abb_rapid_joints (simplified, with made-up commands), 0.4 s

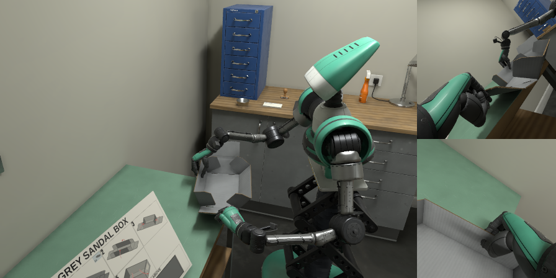R joints 42 18 -38 90 24 -74 42, 580 -50 56, -6 23 -97, 100 1 -5, 0, tips 14 37 123, 20 50 125, 3 49 124, -12 48 122, -29 50 109. L joints -5 26 20 97 109 -67 -82, 453 279 65, 45 -57 -69, -43 54 -72, 0, tips 21 -44 80, 18 -46 124, 7 -43 75, -10 -41 66, -22 -39 60. Torso joints 263. Base. Camera 438 1374 926, 7 -90 -43, -100 -8 2
T_ROB_R: MoveAbsJ [41.7,17.8,-37.6,90.4,24.3,-74.2,42.0], v10, fine, tool0;
T_ROB_R: g_MoveTo 0.0;
T_ROB_R: Set_thumb [14.1,37.5,122.8];
T_ROB_R: Set_index [20.2,49.7,124.7];
T_ROB_R: Set_middle [2.8,49.0,123.7];
T_ROB_R: Set_ring [-12.5,48.5,121.8];
T_ROB_R: Set_little [-28.6,50.2,109.3];
T_ROB_L: MoveAbsJ [-5.0,26.5,19.8,96.9,109.2,-67.0,-82.3], v10, fine, tool0;
T_ROB_L: g_MoveTo 0.0;
T_ROB_L: Set_thumb [20.8,-43.9,80.4];
T_ROB_L: Set_index [17.5,-45.9,123.9];
T_ROB_L: Set_middle [6.5,-43.3,74.7];
T_ROB_L: Set_ring [-9.9,-40.6,66.4];
T_ROB_L: Set_little [-22.3,-38.7,59.7];
Set_torso [263.3];
Set_base [0.0,0.0,0.0];

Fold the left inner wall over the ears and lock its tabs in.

T_ROB_R: MoveAbsJ [42.2,16.9,-38.0,90.0,23.2,-74.5,42.9], v20, fine, tool0;
T_ROB_R: Set_thumb [15.6,65.9,109.6];
T_ROB_R: Set_index [19.2,29.2,113.7];
T_ROB_R: Set_middle [4.8,40.0,118.8];
T_ROB_R: Set_ring [-12.1,45.4,119.9];
T_ROB_R: Set_little [-27.4,47.9,108.4];
T_ROB_L: MoveAbsJ [-12.1,30.1,19.2,115.4,93.8,-52.3,-59.9], v200, fine, tool0;
T_ROB_L: Set_thumb [21.3,-44.0,80.8];
T_ROB_L: Set_index [16.5,-51.9,125.9];
T_ROB_L: Set_middle [6.5,-43.3,74.6];
T_ROB_L: Set_ring [-9.5,-40.4,67.2];
T_ROB_L: Set_little [-22.2,-38.6,59.5];
Set_base [-0.1,0.1,0.0];
